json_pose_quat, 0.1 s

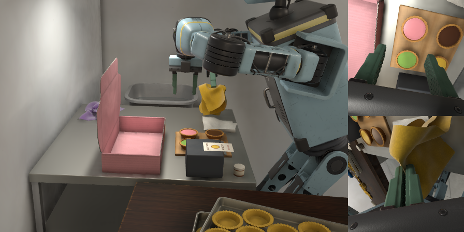R 304 -116 138, -6 72 -69, -9 -70 -71, 3. L 429 128 184, 1 0 -100, -100 3 -1, 56. Base. Camera 460 1450 580, 0 -94 -35, -100 -1 3
{"right": {"position": [0.304, -0.116, 0.138], "rotation": [0.389, -0.920, 0.027, 0.046], "gripper": 0.003}, "left": {"position": [0.429, 0.128, 0.184], "rotation": [0.001, -0.698, 0.716, -0.002], "gripper": 0.056}, "base": [0.000, 0.000, 0.000]}

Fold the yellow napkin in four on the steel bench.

{"right": {"position": [0.300, -0.118, 0.138], "rotation": [0.404, -0.913, 0.028, 0.051], "gripper": 0.000}, "left": {"position": [0.429, 0.128, 0.185]}}
